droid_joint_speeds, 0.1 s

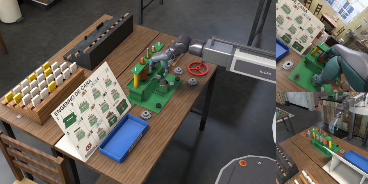R joints -6 91 96 -4 -55 9, 733 77 240, 0 2 -100, 100 -3 0, 62, tips 15 8 122, 21 85 123, 4 86 123, -13 86 120, -28 86 105. Torso joints 707. Base. Camera 215 1208 1324, 35 -62 -70, -87 -49 0

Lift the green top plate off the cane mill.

[0.17, 0.32, 0.096, 0.15, -0.33, -0.17, 0.35, -0.010, 0.028, 0.000, 0.000, 0.009, 0.010, 0.000, 0.000, 0.000, 0.000, 0.000, 0.000, 0.000, 0.000, 0.000, 0.000, 0.000, 0.000, 0.00]
